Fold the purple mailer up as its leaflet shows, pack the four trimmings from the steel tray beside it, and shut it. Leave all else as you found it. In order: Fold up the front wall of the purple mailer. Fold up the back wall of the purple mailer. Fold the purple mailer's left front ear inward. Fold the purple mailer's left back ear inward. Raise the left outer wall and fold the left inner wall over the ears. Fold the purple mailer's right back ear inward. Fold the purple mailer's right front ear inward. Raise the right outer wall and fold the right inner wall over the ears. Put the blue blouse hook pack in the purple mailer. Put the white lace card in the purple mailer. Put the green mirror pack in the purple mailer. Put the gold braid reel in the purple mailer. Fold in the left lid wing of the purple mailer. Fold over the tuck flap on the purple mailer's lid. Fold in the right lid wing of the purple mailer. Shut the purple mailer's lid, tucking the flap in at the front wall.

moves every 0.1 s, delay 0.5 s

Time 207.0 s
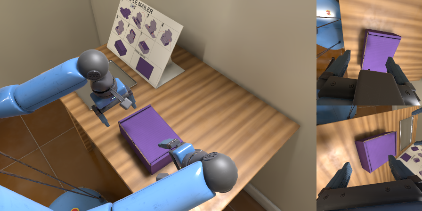C551 R508656326464578551454437563094e456617264 L467652363514598510580483557094e384618344

hold
hold
hold
hold
hold
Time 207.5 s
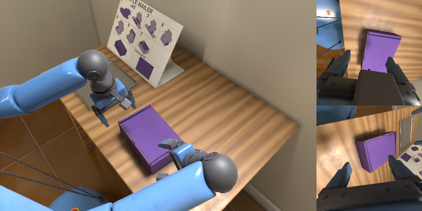C551 R508656326464578551454437563094e456617264 L467652363514598510580482557094e384618344

hold
hold
hold
hold
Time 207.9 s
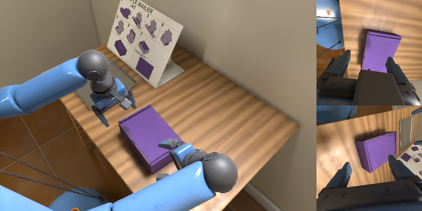C551 R508656326464578551454437563094e456617264 L467652363514598510580483557094e384618344

hold
hold
hold
hold
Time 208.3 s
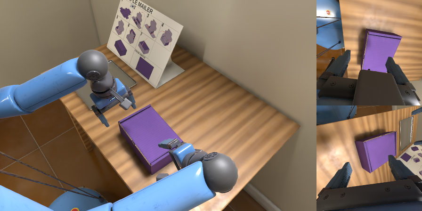C551 R508656326464578551454437563094e456617264 L467652363514598510580483557094e384618344

done
